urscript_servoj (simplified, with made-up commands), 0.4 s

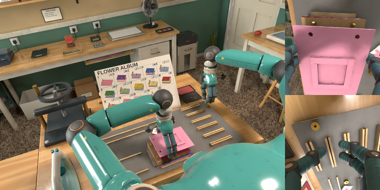R joints 90 65 -71 79 -76 92 43, 523 -277 980, -12 12 -99, -98 15 14, 22, tips 0 -20 145, 12 19 147, -12 19 147. L joints 92 41 -67 114 -91 94 91, 373 29 961, 1 -1 -100, 100 -2 1, 116, tips 0 67 146, 12 -66 147, -12 -66 147. Torso joints 470. Base. Camera -157 262 1638, 78 -23 -59, -35 -93 -10
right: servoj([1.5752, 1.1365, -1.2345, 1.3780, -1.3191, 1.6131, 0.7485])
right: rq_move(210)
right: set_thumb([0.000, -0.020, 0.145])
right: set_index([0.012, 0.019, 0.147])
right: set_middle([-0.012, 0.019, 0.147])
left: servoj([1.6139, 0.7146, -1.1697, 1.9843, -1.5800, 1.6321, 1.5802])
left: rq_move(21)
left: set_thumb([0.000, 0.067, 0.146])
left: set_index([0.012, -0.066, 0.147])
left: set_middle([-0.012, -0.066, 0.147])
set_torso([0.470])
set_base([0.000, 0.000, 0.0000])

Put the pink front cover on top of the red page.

right: servoj([1.5415, 1.1560, -1.2702, 1.4057, -1.4909, 1.5105, 0.6039])
right: set_thumb([0.000, -0.021, 0.145])
right: set_middle([-0.012, 0.018, 0.147])
left: servoj([1.6139, 0.7093, -1.1740, 1.9764, -1.5747, 1.6378, 1.5910])
left: rq_move(52)
left: set_thumb([0.000, 0.059, 0.147])
left: set_index([0.012, -0.060, 0.148])
left: set_middle([-0.012, -0.059, 0.148])
set_base([0.000, 0.000, -0.0001])
